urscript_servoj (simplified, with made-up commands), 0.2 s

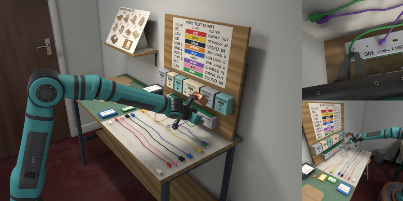R joints 20 13 101 43 17 -50, 898 -257 113, 81 -8 -59, 10 100 0, 11. Base. Camera -30 -951 781, 58 68 -44, 76 -65 -1
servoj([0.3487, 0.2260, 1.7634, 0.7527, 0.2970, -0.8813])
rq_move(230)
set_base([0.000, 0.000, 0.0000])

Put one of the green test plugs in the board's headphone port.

servoj([0.3438, 0.2409, 1.7636, 0.7692, 0.2812, -0.8947])
rq_move(255)
set_base([0.000, 0.000, 0.0002])
